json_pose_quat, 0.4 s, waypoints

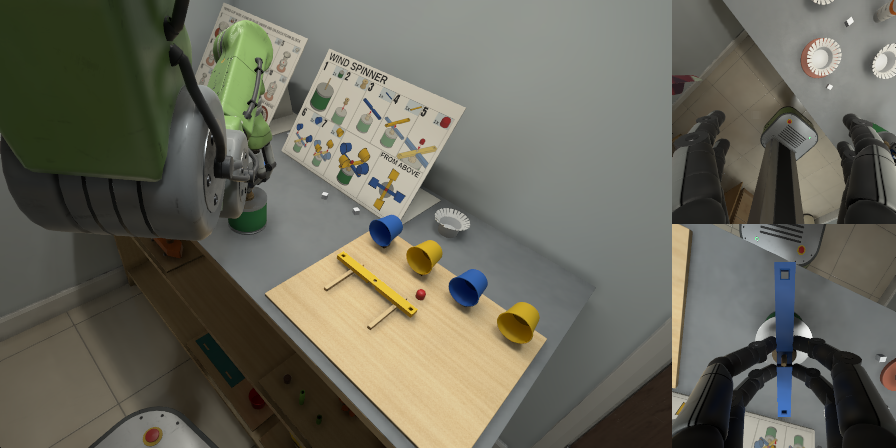R 463 91 110, 0 0 -100, -23 97 0, 13, tips 18 -13 146, 18 16 146, -18 14 146, -18 -14 146. L 373 395 234, 0 0 -100, 64 -77 0, 126, tips 18 74 147, 18 -74 147, -18 -74 147, -18 74 147. Base. Camera -10 -398 568, 67 38 -63, 57 -81 12
{"right": {"position": [0.463, 0.091, 0.110], "rotation": [0.002, -0.116, 0.993, 0.002], "gripper": 0.013, "thumb": [0.018, -0.013, 0.146], "index": [0.018, 0.016, 0.146], "middle": [-0.018, 0.014, 0.146], "ring": [-0.018, -0.014, 0.146]}, "left": {"position": [0.373, 0.395, 0.234], "rotation": [0.001, 0.940, 0.342, -0.002], "gripper": 0.126, "thumb": [0.018, 0.074, 0.147], "index": [0.018, -0.074, 0.147], "middle": [-0.018, -0.074, 0.147], "ring": [-0.018, 0.074, 0.147]}, "base": [0.000, 0.000, 0.000]}

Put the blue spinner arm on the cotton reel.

{"right": {"position": [0.463, 0.091, 0.109], "gripper": 0.019, "thumb": [0.018, -0.017, 0.146], "index": [0.018, 0.018, 0.146], "middle": [-0.018, 0.017, 0.147], "ring": [-0.018, -0.018, 0.147]}, "left": {"position": [0.374, 0.395, 0.233]}}
